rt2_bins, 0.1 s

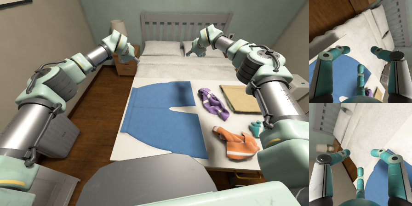R 831 -384 1105, 75 -16 -65, -63 13 -76, 58, tips 0 -37 147, 32 18 147, -32 18 146. L 806 35 1107, 75 -15 -65, 63 -13 76, 58, tips 0 37 147, 32 -18 146, -32 -18 146. Base. Head -8 48. Camera 107 -13 1450, 66 -9 -75, -14 -99 0

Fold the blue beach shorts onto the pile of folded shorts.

0 128 128 121 128 128 128 150 128 128 128 128 128 128 128 128 128 127 128 120 128 128 128 151 128 128 128 128 128 128 128 128 128 128 128 128 128 128
